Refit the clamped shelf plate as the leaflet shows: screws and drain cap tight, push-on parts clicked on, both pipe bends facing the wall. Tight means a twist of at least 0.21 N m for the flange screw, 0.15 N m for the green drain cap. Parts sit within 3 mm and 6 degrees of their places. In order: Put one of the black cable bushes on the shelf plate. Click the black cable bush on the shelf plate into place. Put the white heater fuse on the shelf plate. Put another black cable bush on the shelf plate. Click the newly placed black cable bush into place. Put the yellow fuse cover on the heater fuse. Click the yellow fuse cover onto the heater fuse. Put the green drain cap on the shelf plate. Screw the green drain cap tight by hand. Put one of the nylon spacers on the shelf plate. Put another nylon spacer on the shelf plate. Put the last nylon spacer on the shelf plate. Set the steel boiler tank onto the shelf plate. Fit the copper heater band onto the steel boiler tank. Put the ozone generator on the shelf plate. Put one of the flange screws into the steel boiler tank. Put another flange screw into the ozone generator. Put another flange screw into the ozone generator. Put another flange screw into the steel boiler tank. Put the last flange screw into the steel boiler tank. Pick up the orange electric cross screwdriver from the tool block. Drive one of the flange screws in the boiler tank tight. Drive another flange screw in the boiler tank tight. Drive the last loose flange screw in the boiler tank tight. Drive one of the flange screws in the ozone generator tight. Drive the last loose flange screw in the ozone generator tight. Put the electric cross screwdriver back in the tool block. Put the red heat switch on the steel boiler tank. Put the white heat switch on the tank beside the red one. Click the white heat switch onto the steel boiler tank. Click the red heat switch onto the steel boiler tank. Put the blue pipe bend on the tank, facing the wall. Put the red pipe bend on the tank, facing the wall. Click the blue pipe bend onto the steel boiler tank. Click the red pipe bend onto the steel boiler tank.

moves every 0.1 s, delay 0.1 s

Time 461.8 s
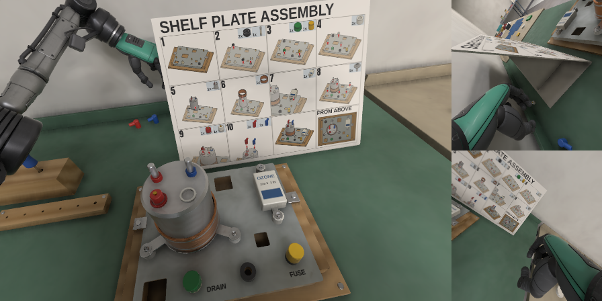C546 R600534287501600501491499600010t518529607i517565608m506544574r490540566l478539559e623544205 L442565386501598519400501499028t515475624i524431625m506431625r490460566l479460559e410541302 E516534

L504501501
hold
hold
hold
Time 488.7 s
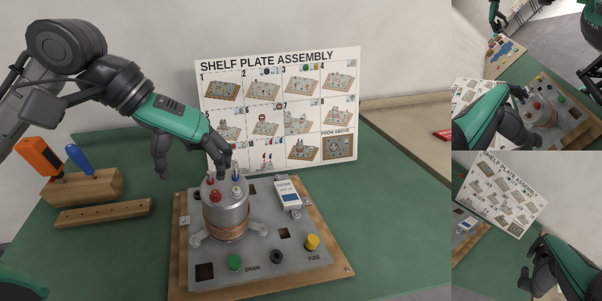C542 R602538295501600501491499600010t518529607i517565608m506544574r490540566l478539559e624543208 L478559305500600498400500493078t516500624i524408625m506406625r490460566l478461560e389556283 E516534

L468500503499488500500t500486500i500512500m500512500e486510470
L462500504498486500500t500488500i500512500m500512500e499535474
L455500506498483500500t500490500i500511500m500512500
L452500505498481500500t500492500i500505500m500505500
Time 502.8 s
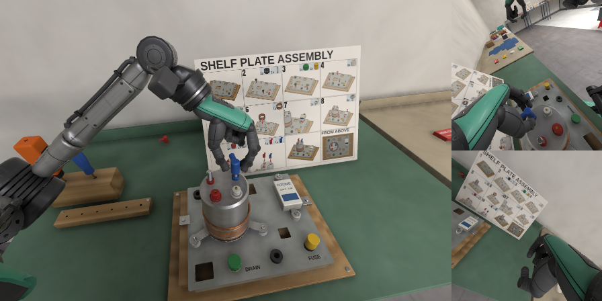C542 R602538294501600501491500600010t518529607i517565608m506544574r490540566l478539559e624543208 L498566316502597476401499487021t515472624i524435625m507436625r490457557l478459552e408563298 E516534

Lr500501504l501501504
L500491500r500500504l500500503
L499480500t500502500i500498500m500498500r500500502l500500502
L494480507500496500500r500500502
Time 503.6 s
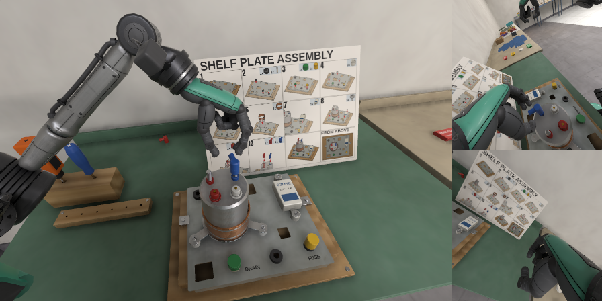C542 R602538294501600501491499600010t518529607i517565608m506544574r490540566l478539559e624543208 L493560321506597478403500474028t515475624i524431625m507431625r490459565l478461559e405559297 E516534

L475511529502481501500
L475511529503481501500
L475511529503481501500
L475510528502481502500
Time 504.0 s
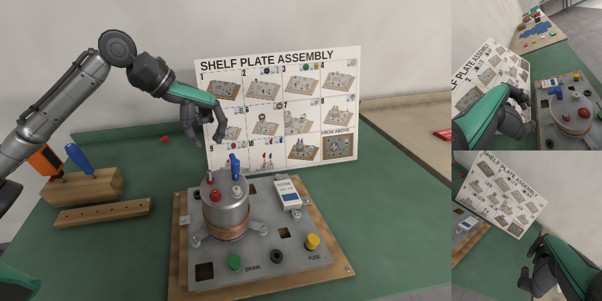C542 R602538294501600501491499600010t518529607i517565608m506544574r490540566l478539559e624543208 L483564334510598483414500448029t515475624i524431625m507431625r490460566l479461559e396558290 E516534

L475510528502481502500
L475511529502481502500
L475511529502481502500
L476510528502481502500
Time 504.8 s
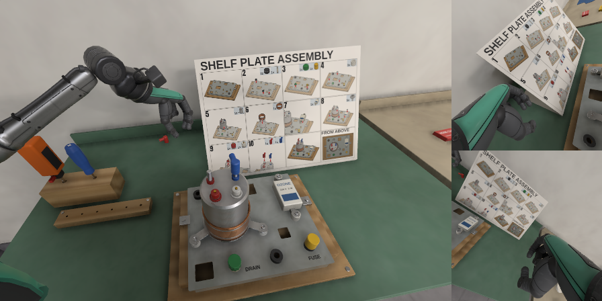C542 R602538294501600501491499600010t518529607i517565608m506544574r490540566l478539559e624543208 L461573358511599493455499411029t515475624i524431625m507431625r490460566l479461559e389555284 E516534

L476510528501481503500
L477511528501481503500e506502506
L477513528501481503500e506502506
L477514528501481502500
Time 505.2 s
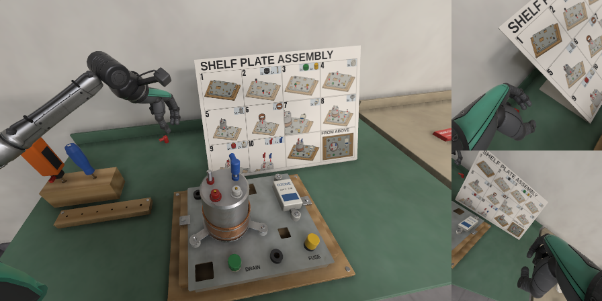C542 R602538294501600501491499600010t518529607i517565608m506544574r490540566l478539559e624543208 L451578371509600498482499402029t515475624i524431625m507431625r490460566l479461559e390556285 E516534

L478516527500481502500
L479519526500481503500
L480520525500481503500
L481522524500481503500
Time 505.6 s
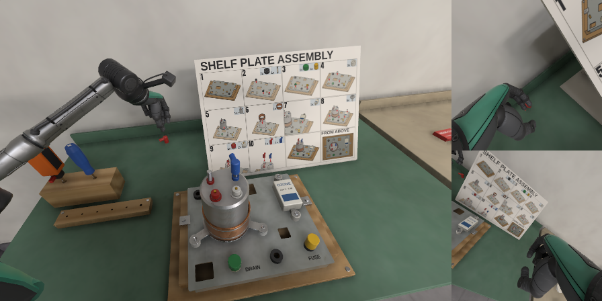C542 R602538294501600501491499600010t518529607i517565608m506544574r490540566l478539559e624543208 L441585382506600500510499400029t515475624i524431625m507431625r490460566l479461559e395558289 E516534

L481523524500481503500
L481524524500480503500
L481525523500480502500
L483524521500482502500
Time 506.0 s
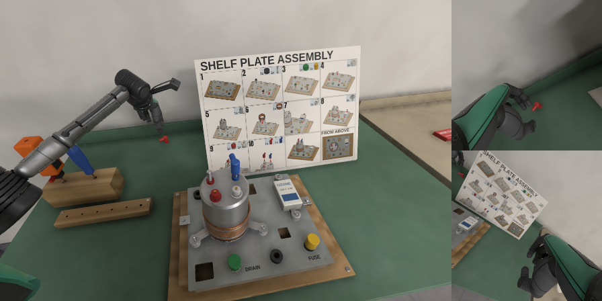C542 R602538294501600501491499600010t518529607i517565608m506544574r490540566l478539559e624543208 L432595392503600500537499407029t515475624i524431625m507431625r490460566l479461559e402561294 E516534

L485521519499485502500
L491518513499490502500
L496517506500495501500
L499512502
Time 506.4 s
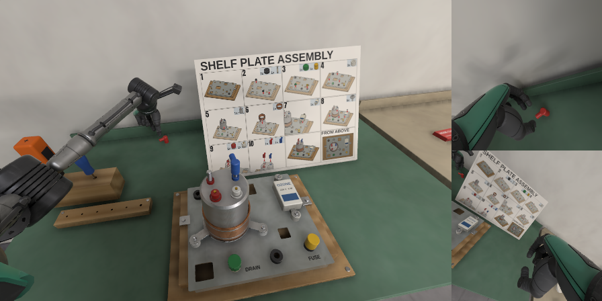C542 R602538294501600501491499600010t518529607i517565608m506544574r490540566l478539559e624543208 L425604400501600499557499418029t515475624i524431625m507431625r490460566l479461559e411563299 E516534

hold
L500501500
hold
hold
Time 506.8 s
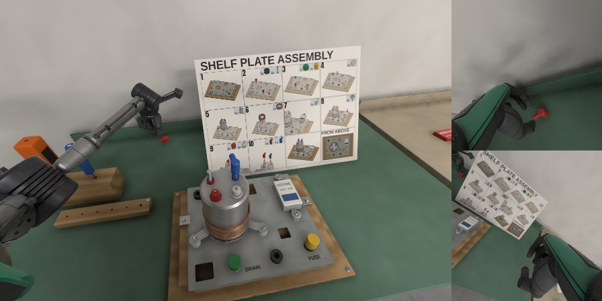C542 R602538294501600501491499600010t518529607i517565608m506544574r490540566l478539559e624543208 L425607401500600499558499419029t515475624i524431625m507431625r490460566l479461559e412564299 E516534

hold
L507503504
L512507507
L512514507
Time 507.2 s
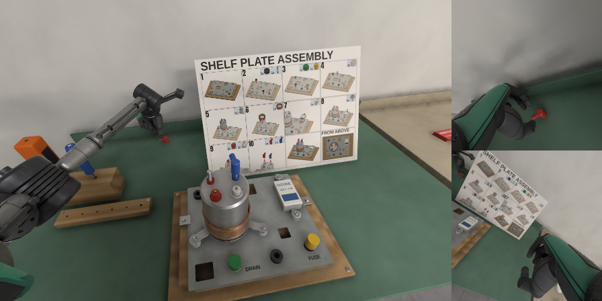C542 R602538294501600501491499600010t518529607i517565608m506544574r490540566l478539559e624543208 L427608402501600499558499419029t515475624i524431625m507431625r490460566l479461559e414564300 E516534

L507519505
L503518502501500501500
L501513500
L499507499
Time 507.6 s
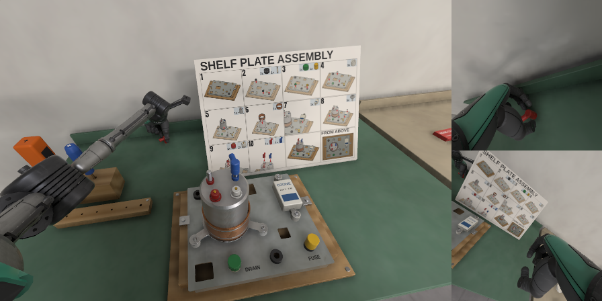C542 R602538294501600501491500600010t518529607i517565608m506544574r490540566l478539559e624543208 L429615404500600500558500419029t515475624i524431625m507431625r490460566l479461559e418566301 E516534

hold
hold
Lt500498500i500502500m500502500
Lt500496500i500504500m500505500
hold
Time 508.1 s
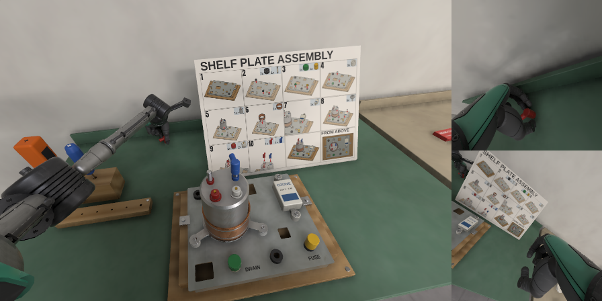C542 R602538294501600501491499600010t518529607i517565608m506544574r490540566l478539559e624543208 L429616403500600500558500419027t515474624i524432625m507432625r490460566l479461559e418566301 E516534

Lt500497500i500504500m500505500
Lt500497500i500504500m500505500
Lt500497500i500504500m500505500
Lt500497500i500504500m500505500
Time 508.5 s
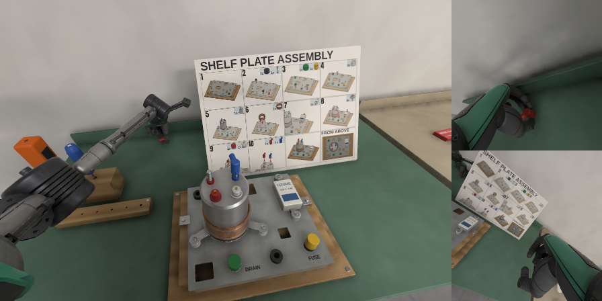C542 R602538294501600501491500600010t518529607i517565608m506544574r490540566l478539559e624543208 L429616403500600500558500419016t515470624i524438625m507439625r490460566l479461559e418566301 E516534

Lt500497500i500504500m500505500
Lt500501500i500504500m500505500
Lt500499500i499500500m500501500
Lt500494498i499501499m499502498r500500499l500500499
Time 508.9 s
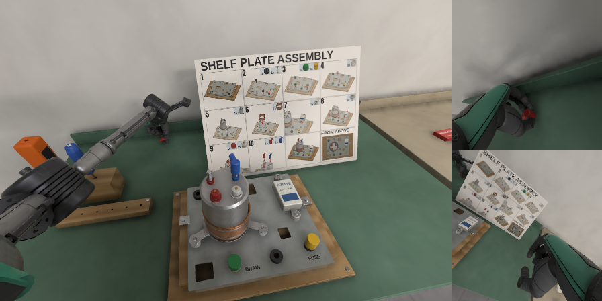C542 R602538294501600501491499600010t518529607i517565608m506544574r490540566l478539559e624543208 L429616404500600500558500419013t515470624i524441625m507443626r490460566l479461559e418566301 E516534

Lt501488497i499502499m499503498r500500497l500500497
Li500504499
Lm500504498r500500497l501500497
Lt500492498i499506498m500505498r500500497
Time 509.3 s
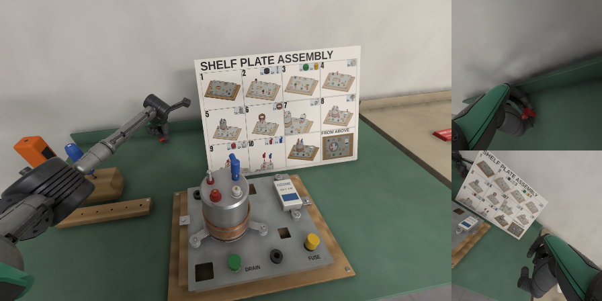C542 R602538294501600501491500600010t518529607i517565608m506544574r490540566l478539559e624543208 L429616404500600500558500419010t515467624i524440625m506443625r490460563l479461557e418566301 E516534

Lt500495499i499504499m500503499r500500497l501499498
Lr500500497l500500498
Ll500500498
Lr500499498l500499498
L500498500
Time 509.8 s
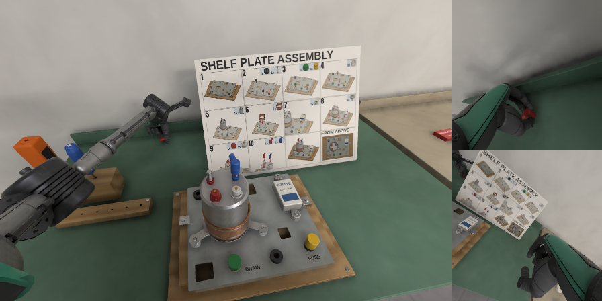C542 R602538294501600501491499600010t518529607i517565608m506544574r490540566l478539559e624543208 L429616404500600500558500419011t515468624i524441625m506443625r490460560l479461554e418566301 E516534

L501488499
L502478497500501500500r499499499
L507477489500507500500e481494494
L512480479500514500500e472497487
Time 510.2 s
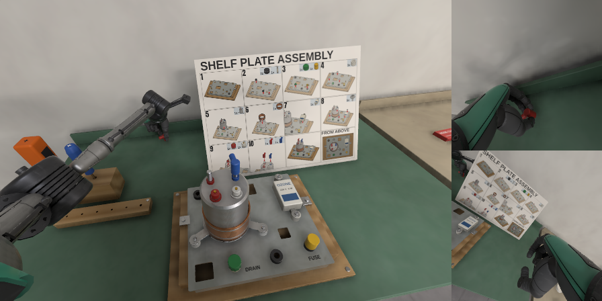C542 R602538294501600501491500600010t518529607i517565608m506544574r490540566l478539559e624543208 L429612403500600500558500418011t515468624i524441625m506443625r490459558l479459553e417565301 E516534

L515483473499518500500
L517482471499519499500t500492498r500499499l500499499
L518483470499519499500t500491497i499505498m500504498
L518482470500519499500r500499499
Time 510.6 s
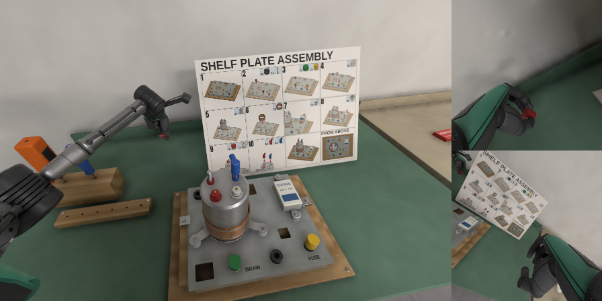C542 R602538295501600501491499600010t518529607i517565608m506544574r490540566l478539559e624543208 L436604393499600500537501407011t515468624i524441626m506443625r490458558l478459552e406565295 E516534

L518482471500519500500r500499499
L518482471499519500500
L518483471499520499500r500499499l500500499
L517482471499520499500
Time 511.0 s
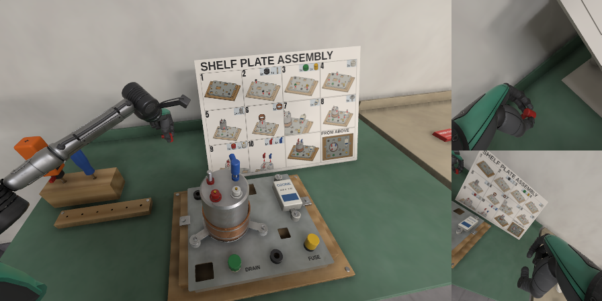C542 R602538295501600501491500600010t518529607i517565608m506544574r490540566l478539559e624543208 L443597381499600501510501401010t515467624i524441625m506443625r490457557l478458551e396562288 E516534

L517482471499519500500
L518482471500519499500
L518483471500519499500
L518482471499519500500
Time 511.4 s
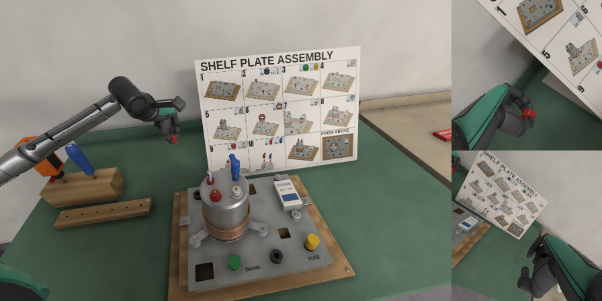C542 R602538295501600501491500600010t518529607i517565608m506544574r490540566l478539559e624543208 L451589369499600501482501402010t515467624i524441625m506443625r490457556l478458551e390557284 E516534

L518482471499519500500
L518482471499519499500
L518482471499519499500
L517482471500519500500
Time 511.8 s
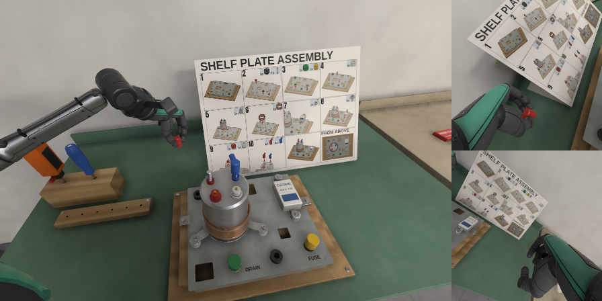C542 R602538295501600501491500600010t518529607i517565608m506544574r490540566l478539559e624543208 L459582357499600500456500410010t515467624i524441625m506443625r490457556l478458551e386553281 E516534

L518482471500519500500
L518483471499519500500
L518483471499519499500e499494501
L518482472500519499500
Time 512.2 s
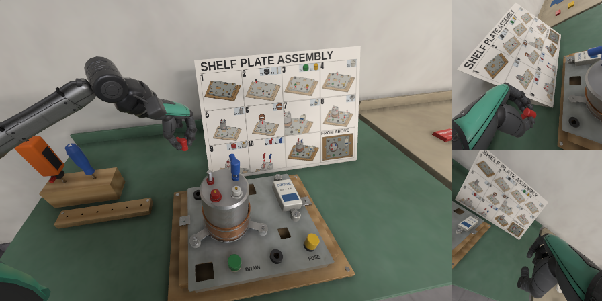C542 R602538295501600501491500600010t518529607i517565608m506544574r490540566l478539559e624543208 L467575344499600500433500426010t515467624i524441625m506443625r490457556l478458551e385551280 E516534

L517482472500519500500
L518482471499519500500
L518482471499519500500
L518482471499519500500
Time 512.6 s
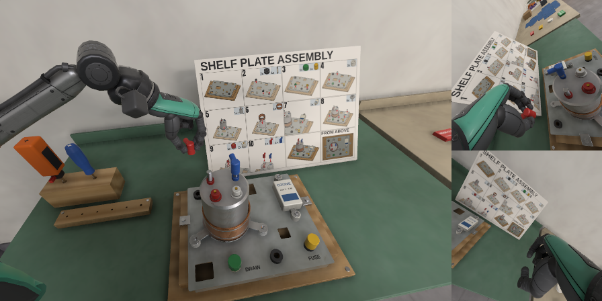C542 R602538294501600501491500600010t518529607i517565608m506544574r490540566l478539559e624543208 L474567332499600501415500447010t515467624i524441625m506443625r490457556l478458551e386550282 E516534

L518482471500519500500
L517483472500518500500
L515486475499516500500
L513490479499514500500
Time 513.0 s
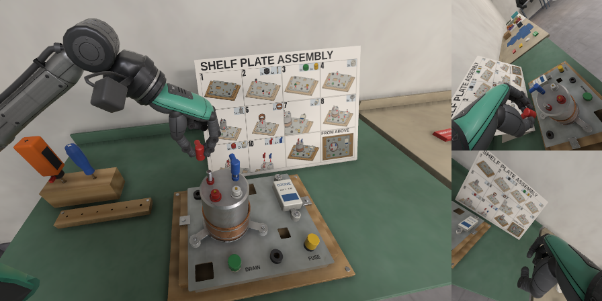C542 R602538294501600501491500600010t518529607i517565608m506544574r490540566l478539559e624543208 L482560320499600501404500473010t515467624i524441625m506443625r490457556l478458551e391552288 E516534

L509497486500510500500
L505504492500505499500
L501505497
hold
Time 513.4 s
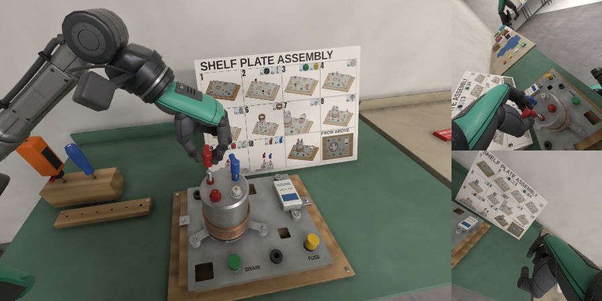C542 R602538294501600501491500600010t518529607i517565608m506544574r490540566l478539559e624543208 L486559313499600500401500487010t515467624i524441625m506443625r490457556l478458551e394553291 E516534

hold
hold
hold
L500501499502499501500
L501503497505499501500
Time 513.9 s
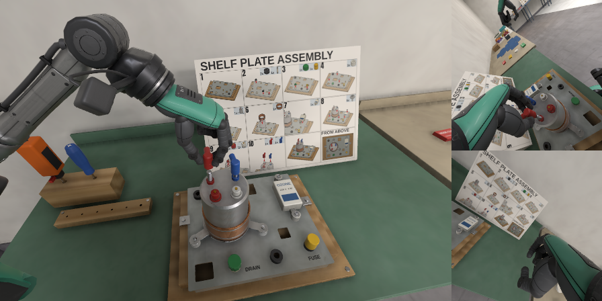C542 R602538294501600501491499600010t518529607i517565608m506544574r490540566l478539559e624543208 L486559313500600500401500487010t515467624i524441625m506443625r490457556l478458551e394554290 E516534

L501505496508499501500
L500505495510499502500
L500504495512499502500
L501504496511500501500
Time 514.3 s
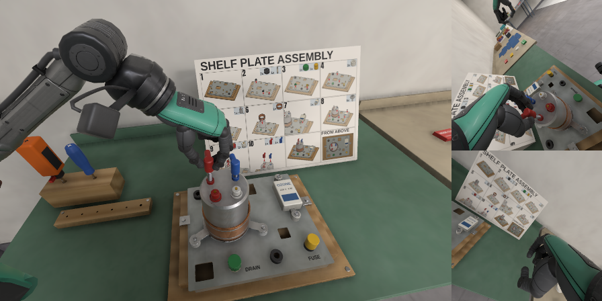C542 R602538294501600501491500600010t518529607i517565608m506544574r490540566l478539559e624543208 L487561312498599511401499486010t515467624i524441625m506443625r490457556l478458551e393553289 E516534

L501504497506500501500
L500503500
L499502502
L499502503
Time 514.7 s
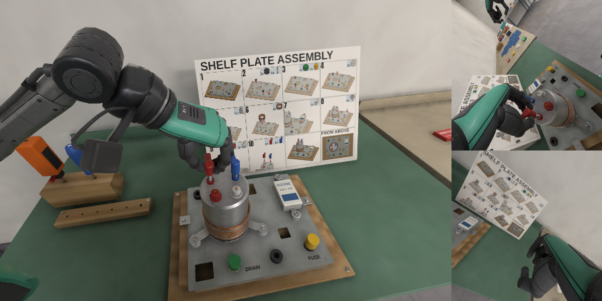C542 R602538295501600501491499600010t518529607i517565608m506544574r490540566l478539559e624543208 L487563312496598521401499485010t515467624i524441625m506443625r490457556l478458551e391552288 E516534

hold
L500500502
L500500502499500499500
L500500503496500499500
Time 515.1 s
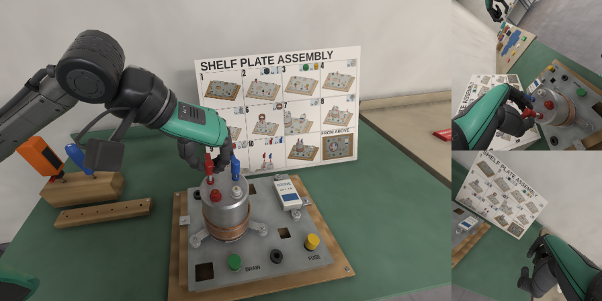C542 R602538294501600501491499600010t518529607i517565608m506544574r490540566l478539559e624543208 L486563313496598520401499485010t515467624i524441625m506443625r490457556l478458551e391553287 E516534

L499500504492500499500t501493498m500502499
L499500504490500499500t500495499i499504499l501500501
L500501503489500498500t500493498
L500502502490500498500t500494499
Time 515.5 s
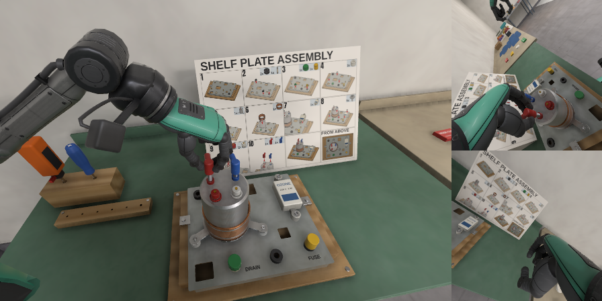C542 R602538295501600501491499600010t518529607i517565608m506544574r490540566l478539559e624543208 L486563314497599510401499485010t515468624i524441625m506443625r490457556l478458551e392553288 E516534

L500504501494500499500r500501501
L500505500497500500500
L500505499
L500504499
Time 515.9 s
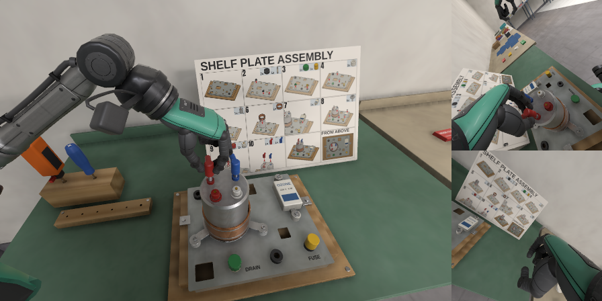C542 R602538294501600501491499600010t518529607i517565608m506544574r490540566l478539559e624543208 L486565314499600500401499485011t515468624i524441625m506443625r490458557l478458551e393555288 E516534

hold
hold
Lt500492498
Rt510505502i499508504m500500502r500500501 Lr500499499
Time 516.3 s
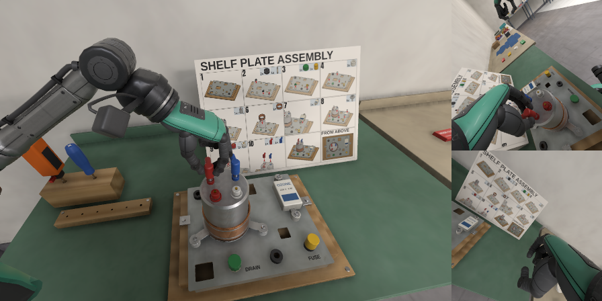C542 R602538295501600501491499600010t518529607i517565608m506544574r490540566l478539559e624543208 L486566313499600500401499485011t515468624i524441625m506443625r490458557l478458552e392555288 E516534

Rt533521500i497531509m499507527r500499513l501499504
Rt545539490i503556502m497546551r497523546l498505526 Lt501492498
Rt536552476i507559490m499599530r493573548l488538544
Rt510553467i508539485m499600496r493603513l485575526
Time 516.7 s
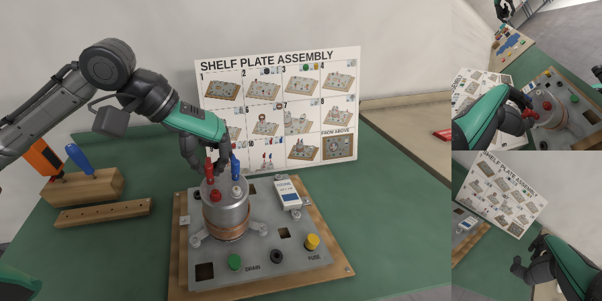C542 R602538295501600501491499600013t550548608i515598618m505553606r490540587l476537568e624543208 L486566313499600500401499485010t514468624i524441625m506443625r490457556l478458551e392555288 E516534

Rt488539475i508521485r496574489l484575498
Rt491520483i504508493l489544482
Rt495504498i500495506m500498502r500503497l497511492
Rt499487509i492465524m499462521r501480512l499497503
